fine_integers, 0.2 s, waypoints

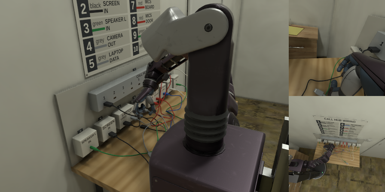R 363 -307 1020, -38 25 -89, 56 83 0, 13, tips 14 22 90, 14 57 91, 5 36 63, -8 34 55, -18 33 50. Base. Camera -37 300 1422, 51 -77 -40, -84 -53 -5
36337,-30697,102045,-7888,-25640,-1859,1276,1421,2152,9045,1421,5749,9124,513,3628,6254,-815,3364,5534,-1807,3261,4997,0,0,0

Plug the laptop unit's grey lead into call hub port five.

36245,-30703,100463,-7888,-25631,-1853,1293,1393,2093,9116,1443,5721,9134,509,3639,6293,-815,3363,5542,-1783,3264,5080,-17,-1,-2
